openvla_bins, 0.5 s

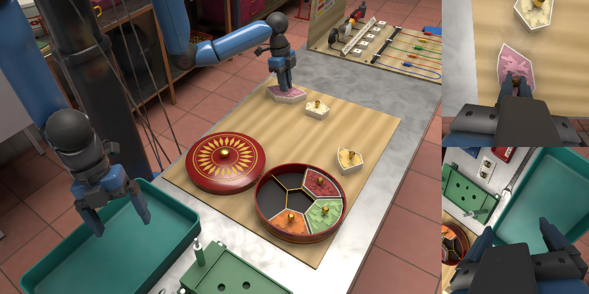R -205 157 682, 28 84 46, -96 27 9, 94. L 234 -219 1185, 24 80 55, -70 54 -48, 15. Camera 747, -8 -71 -70

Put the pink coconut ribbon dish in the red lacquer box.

128 128 128 128 128 128 255 122 128 98 127 114 113 0
